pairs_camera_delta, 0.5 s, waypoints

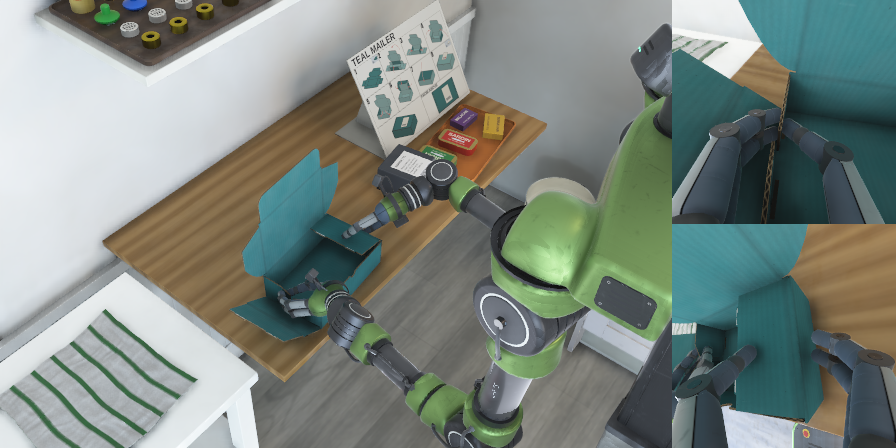R 48 15 1755, -71 46 54, 51 -20 83, 60, tips 0 -39 145, 12 38 146, -12 38 146. L -106 159 1659, -77 0 64, 51 -61 61, 0, tips 0 4 145, 12 -10 147, -12 -11 146. Base. Camera 2221, 0 -70 -71

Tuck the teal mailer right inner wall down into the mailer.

R: position x=-3 y=+10 z=+6 rotation rx=+4.0 ry=+1.9 rz=-1.2 grip=+1 thumb thumb_x=+0 thumb_y=-1 thumb_z=+1 index index_x=+0 index_y=+0 index_z=+0 middle middle_x=+0 middle_y=+0 middle_z=+0 | L: position x=+1 y=+2 z=+4 rotation rx=+1.1 ry=-1.1 rz=+1.6 thumb thumb_x=+0 thumb_y=-14 thumb_z=-8 index index_x=+0 index_y=+13 index_z=-6 middle middle_x=+0 middle_y=+12 middle_z=-5 | base forward=+0 left=+0 turn_left=+0.0
